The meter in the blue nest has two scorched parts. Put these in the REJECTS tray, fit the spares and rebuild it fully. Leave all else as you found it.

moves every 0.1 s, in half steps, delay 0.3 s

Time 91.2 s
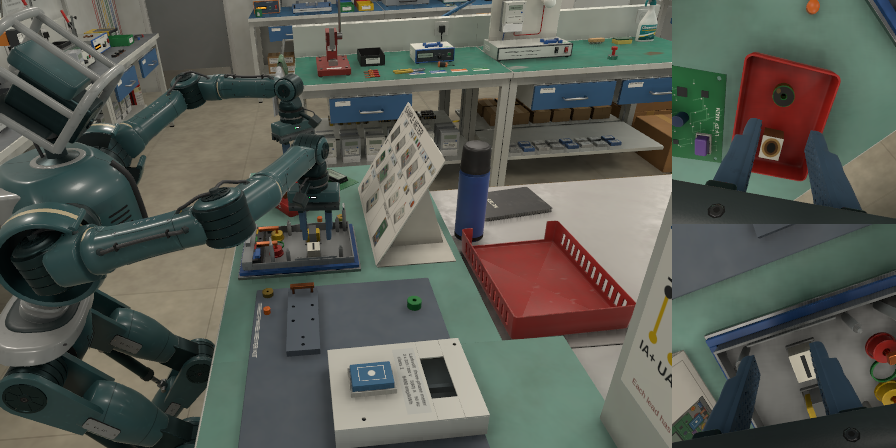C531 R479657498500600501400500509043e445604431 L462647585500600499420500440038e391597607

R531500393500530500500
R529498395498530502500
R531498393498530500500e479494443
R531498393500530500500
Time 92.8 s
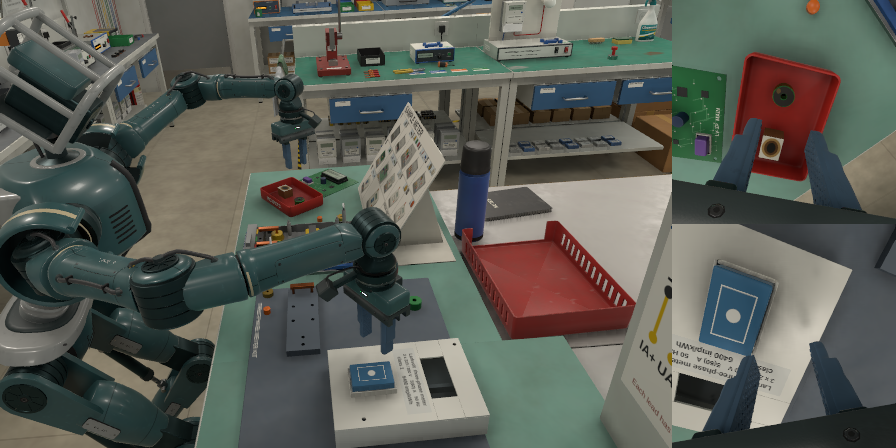C531 R506656410500600501443500582043e433607390 L462647585500600499420500440038e391597607

R507500482
R502498494498502500500
hold
hold
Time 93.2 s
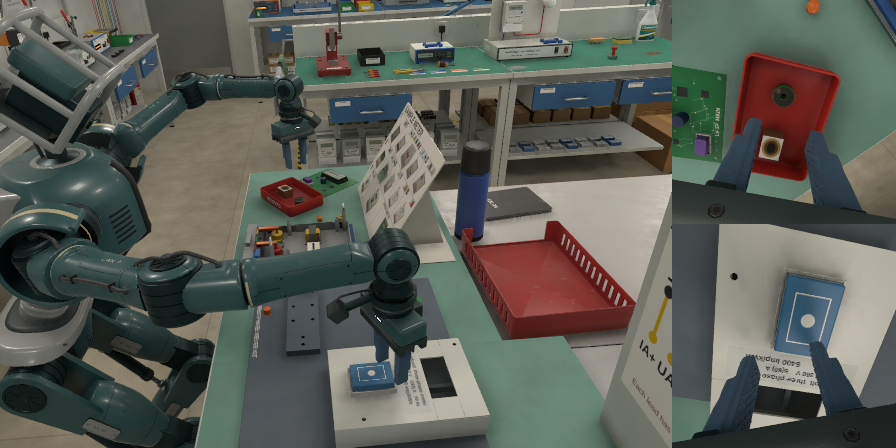C531 R510656396500600501454500589043e435608392 L462647585500600499420500440038e391597607

R500500500 B499500501
B499500509
B499501524
B499502542
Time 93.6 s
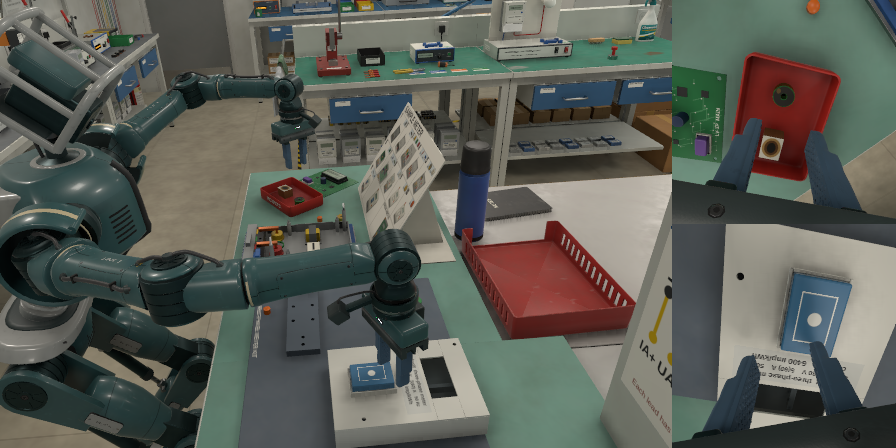C531 R510656395500600500455500589043e435608392 L462647585500600499420500440038e391597607

B499502556
B498502565
B498502569
B498502568
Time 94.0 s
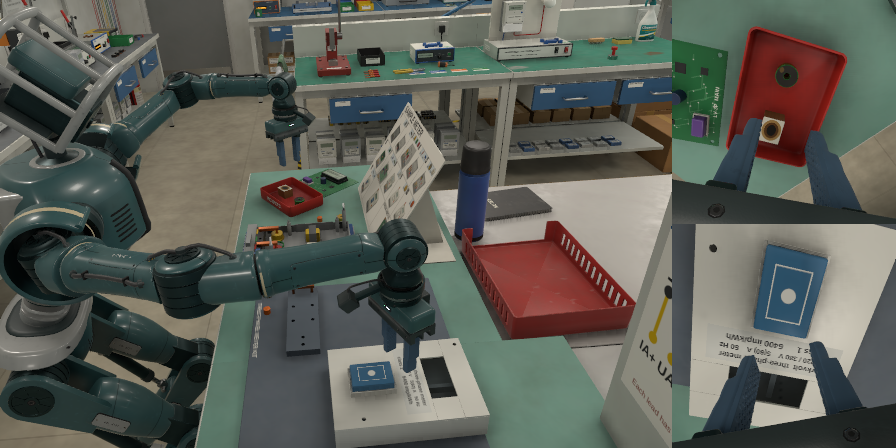C531 R515656406500600500450500586043e440608398 L455647592500600500424500435038e383597610

B498502562
B499502551
B499502536
B500501518
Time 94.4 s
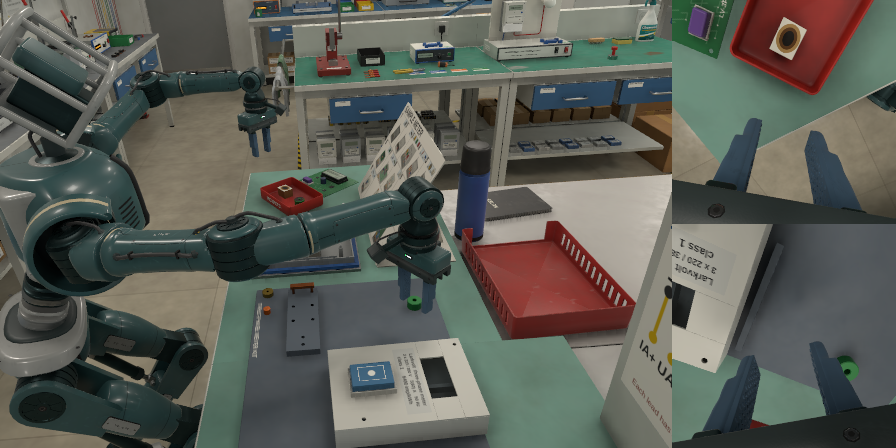C531 R526656441500600500434500575043e455608419 L431647611500600499438500421038e357597615

hold
hold
hold
hold
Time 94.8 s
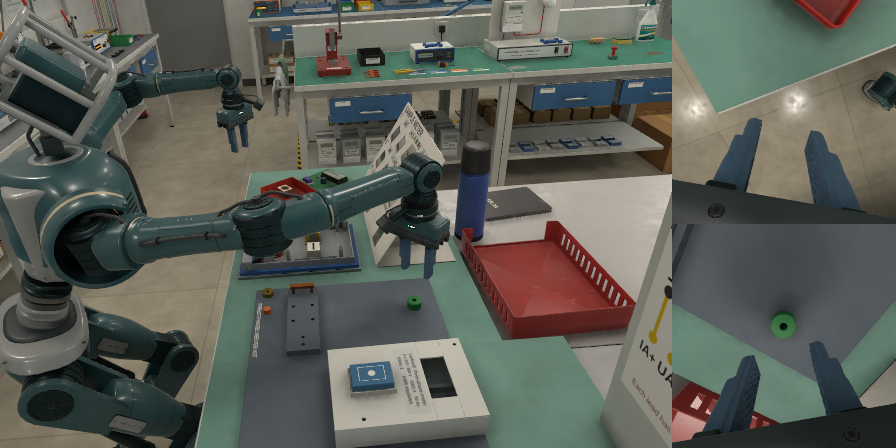C531 R529656462500600500426501567043e461608432 L416647621500600499447500415038e342597616

hold
hold
R500510500
R498524499
R499548497
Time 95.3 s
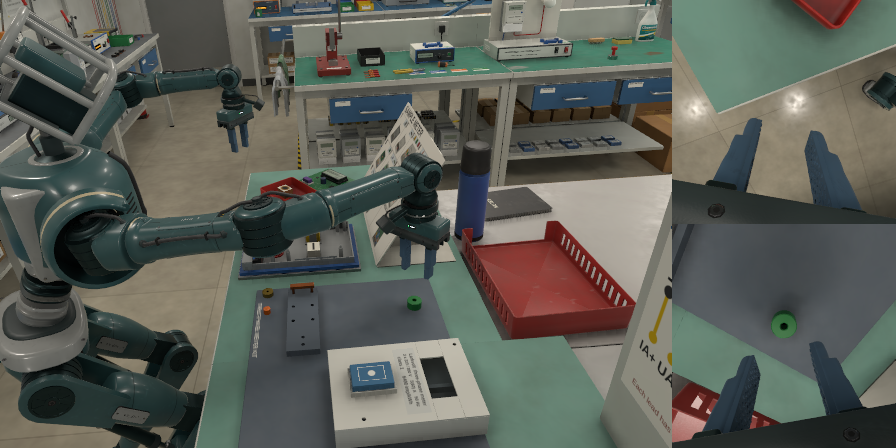C531 R530656461500600500426500567043e461608432 L417647620500600500447500415038e343597616

R497566497
R497570497
R499560497
R498546499
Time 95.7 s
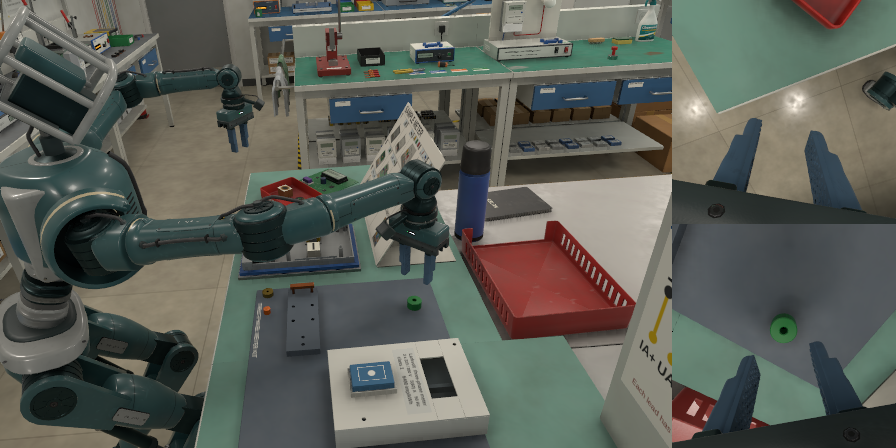C531 R529661461500600500426500567043e461610430 L416647620500600500447500415038e343597616

R498532499
R500516500
hold
hold
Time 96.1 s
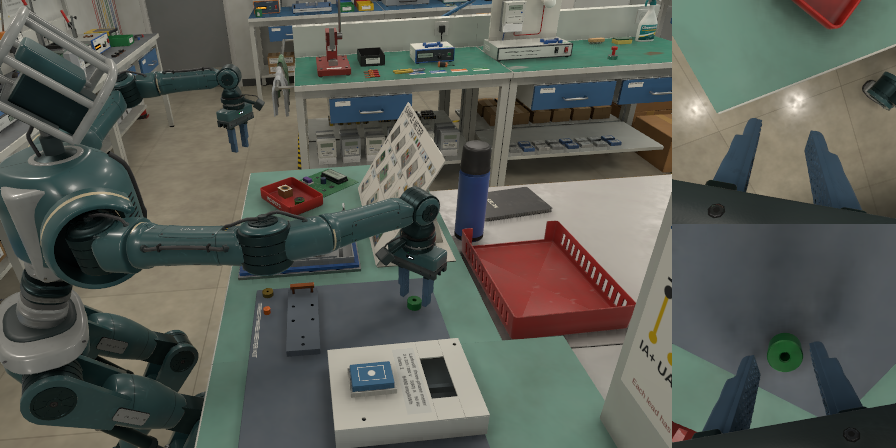C531 R529674460500600500426500567043e461615429 L417647620500600500447500415038e343597616

R500498500500500500460
R500498500500500500460
R500500500500500500460
R500500500500500500467
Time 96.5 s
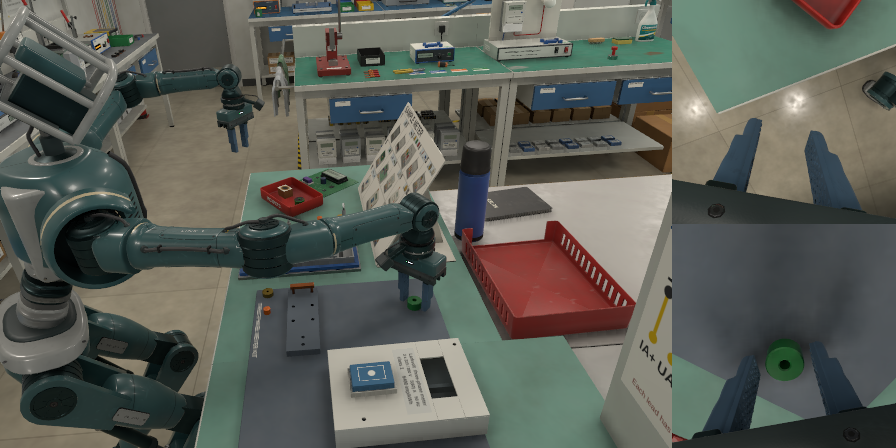C531 R529676460500600500426500567043e461616429 L416647620500600500447500415038e343597616

hold
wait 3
R500488500
R499474502
R489456510500496500500
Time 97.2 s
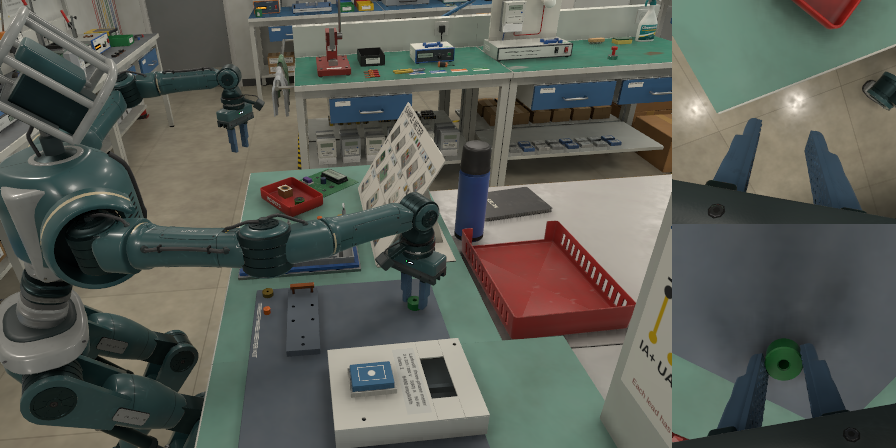C531 R529675460500600500426500567029e461616429 L416647620500600500447500415038e343597616

R477448523500492500500
R456458544500484500500
R439478563500480500500
R426490572500476500500
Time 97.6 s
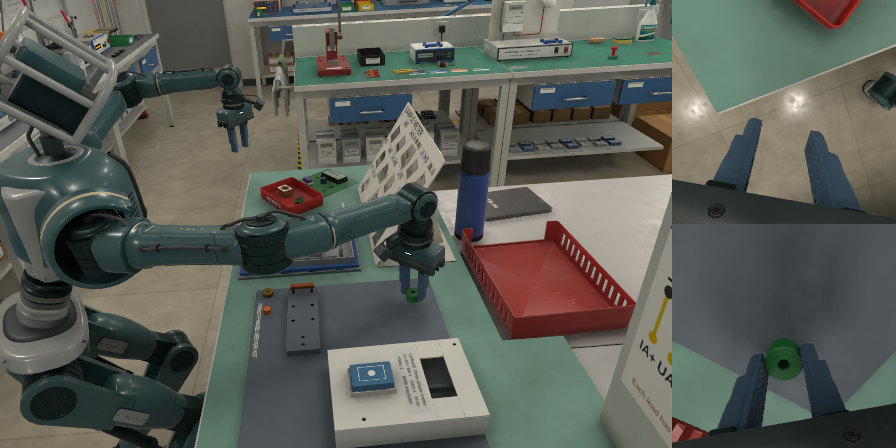C531 R528669462500600500425500566029e461614428 L417647620500600500447500415038e343597616

R422492577499474502500
R421492579501474503500e498486504
R423494580501476503500
R422494577500474500500
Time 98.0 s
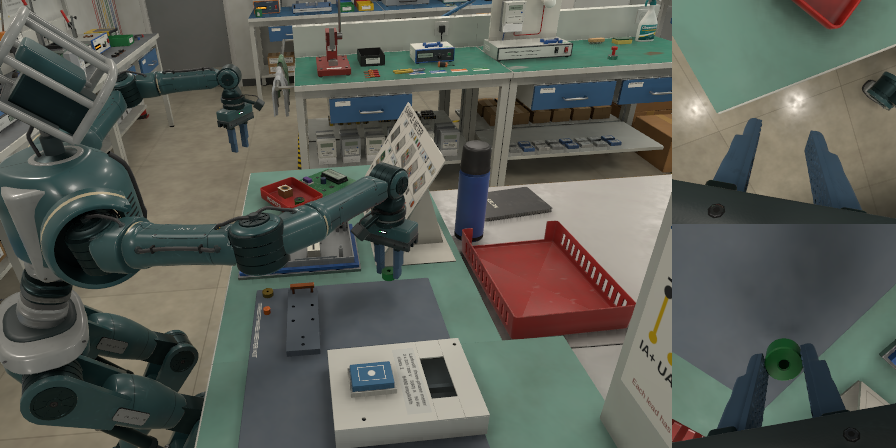C531 R515664475501600500416501554029e460611424 L417647620500600499447500415038e343597616

R421492579500474500500
R424492578500474500500
R424494578499474502500
R424494578501474503500
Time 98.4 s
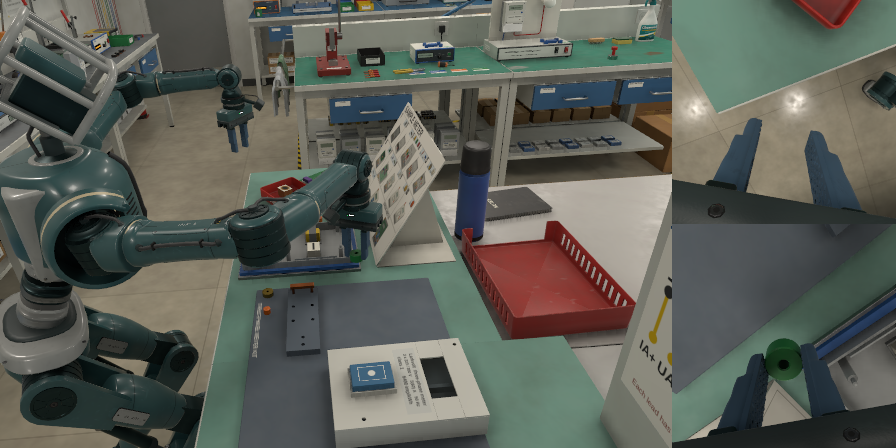C531 R498663491501600500407501537029e460608426 L417647620500600499447500415038e343597616

R422492577501476503500
R422492577500476500500e504488556
R424492578500474500500e501486562
R424492578500474500500e499488567
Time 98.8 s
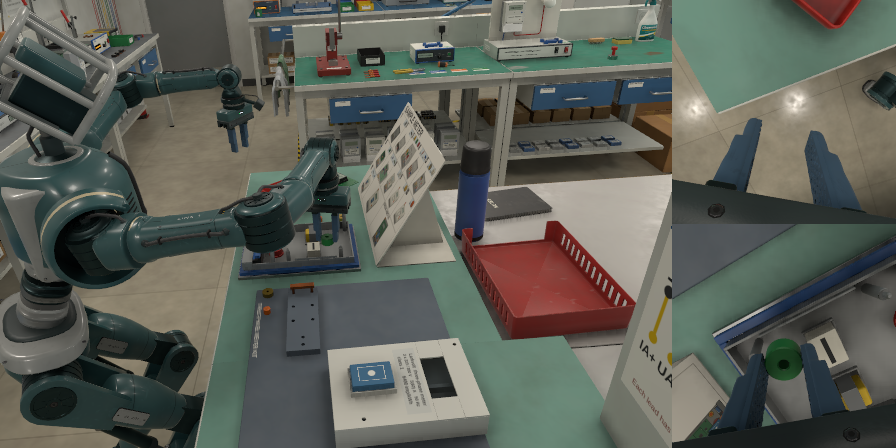C531 R482661507501600500402501519029e461607434 L417647620500600500447500415038e343597616

R424494578502474501500e495490570
R424494578502474501500
R425492576500476500500
R424492578500476500500
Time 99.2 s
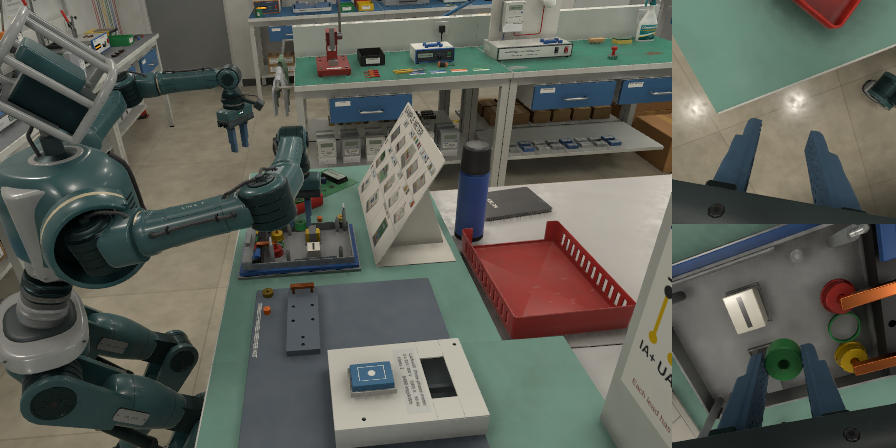C531 R466660524501600500400501501029e461605447 L417647620500600500447500415038e343597616

R424492578500474500500
R424494578500474500500
R423494575500474500500
R429494571502476501500
